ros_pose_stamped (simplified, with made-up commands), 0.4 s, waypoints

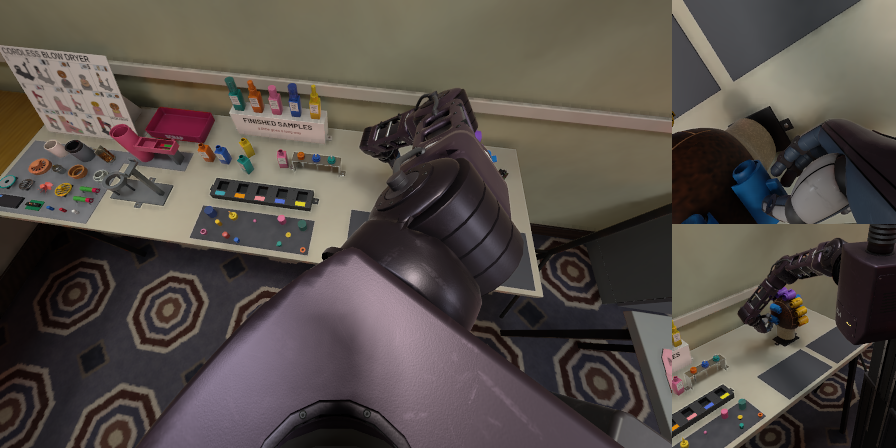R 188 -597 916, -67 -73 -12, 4 12 -99, 16, tips 12 25 105, 19 54 105, 5 53 105, -8 35 48, -18 34 44. Base. Head -51 66. Camera 87 -50 1552, 26 -31 -91, -78 -63 0
pose: {position: {x: 0.1881, y: -0.5971, z: 0.9157}, orientation: {x: -0.252, y: -0.703, z: 0.613, w: 0.257}}
gripper: {position: 0.0157}
thumb: {thumb_x: 0.0123, thumb_y: 0.0251, thumb_z: 0.1046}
index: {index_x: 0.0193, index_y: 0.0540, index_z: 0.1048}
middle: {middle_x: 0.0050, middle_y: 0.0528, middle_z: 0.1050}
ring: {ring_x: -0.0085, ring_y: 0.0348, ring_z: 0.0482}
little: {little_x: -0.0184, little_y: 0.0343, little_z: 0.0439}
base: {forward: 0.0000, left: 0.0000, turn_left: 0.000}
head: {pan: -0.891, tilt: 1.152}

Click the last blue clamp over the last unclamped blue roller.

pose: {position: {x: 0.1984, y: -0.5915, z: 0.9160}, orientation: {x: -0.251, y: -0.703, z: 0.613, w: 0.257}}
gripper: {position: 0.0179}
thumb: {thumb_x: 0.0123, thumb_y: 0.0236, thumb_z: 0.1038}
index: {index_x: 0.0193, index_y: 0.0545, index_z: 0.1047}
middle: {middle_x: 0.0050, middle_y: 0.0542, middle_z: 0.1051}
ring: {ring_x: -0.0085, ring_y: 0.0336, ring_z: 0.0531}
little: {little_x: -0.0175, little_y: 0.0325, little_z: 0.0494}
base: {forward: 0.0000, left: -0.0001, turn_left: 0.001}
head: {pan: -0.888, tilt: 1.150}
